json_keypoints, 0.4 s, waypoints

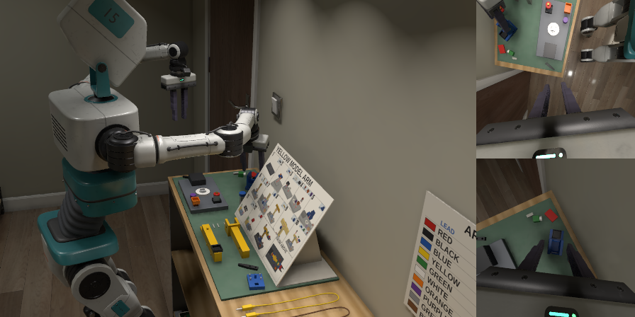R 636 -25 894, 26 22 -94, 64 -77 0, 58. L 430 200 1074, 0 0 -100, -100 -7 0, 30. Base. Camera -361 -1463 1706, 50 77 -40, 85 -53 3
{"right": {"points": [604.2, -50.8, 1007.1, 610.7, 5.5, 894.2, 660.7, -54.9, 894.3]}, "left": {"points": [430.3, 200.0, 1193.5, 405.6, 198.1, 1073.5, 455.1, 201.7, 1073.5]}, "base": [0.0, 0.0, 0.000]}

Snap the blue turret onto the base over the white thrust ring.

{"right": {"points": [605.0, -50.6, 975.5, 611.7, 5.6, 862.7, 661.7, -54.7, 862.8]}, "left": {"points": [430.5, 199.9, 1193.3, 405.7, 198.0, 1073.3, 455.2, 201.6, 1073.3]}}
